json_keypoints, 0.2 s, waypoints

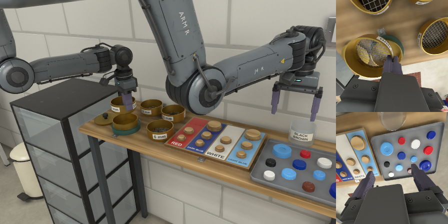R 461 -436 173, 0 0 -100, 0 -100 0, 94. L 397 151 99, 0 0 -100, -42 -91 0, 4. Base. Camera -305 -511 541, 74 50 -45, 53 -84 -6
{"right": {"points": [461.4, -436.4, 293.3, 461.4, -379.3, 173.4, 461.4, -493.3, 173.3]}, "left": {"points": [396.9, 151.5, 219.0, 392.3, 140.5, 99.0, 402.3, 162.3, 99.0]}, "base": [0.0, 0.0, 0.000]}

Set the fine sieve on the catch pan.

{"right": {"points": [461.5, -436.2, 293.3, 461.6, -379.2, 173.4, 461.7, -493.2, 173.3]}, "left": {"points": [368.7, 127.3, 215.4, 364.6, 118.0, 95.4, 373.0, 136.2, 95.4]}, "base": [0.0, -0.3, -0.001]}
